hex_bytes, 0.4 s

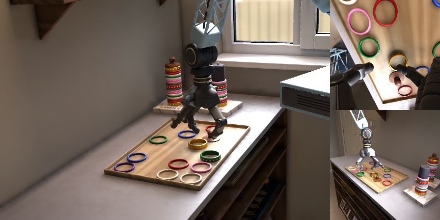R 92 599 1455, 0 100 0, -68 0 73, 57, tips 0 -41 165, 30 123 159, 0 39 167, -30 124 158. Camera 671, -3 33 94, 100 8 0

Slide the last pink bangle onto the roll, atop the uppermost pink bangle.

BD458A8E48137EEAEE9FA8008008008008187E1800800800800800800
